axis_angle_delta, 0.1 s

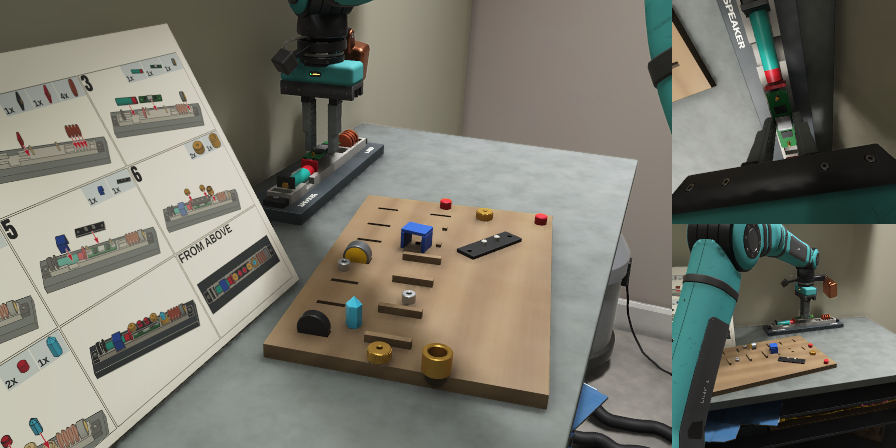R 857 -341 62, 0 0 -100, 95 31 0, 25. Camera 218 395 358, 58 -71 -40, -77 -64 1

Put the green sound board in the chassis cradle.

position: 0.0 0.0 -0.4; rotation: 0.78 0.20 -0.60 0.2; gripper: 2.0
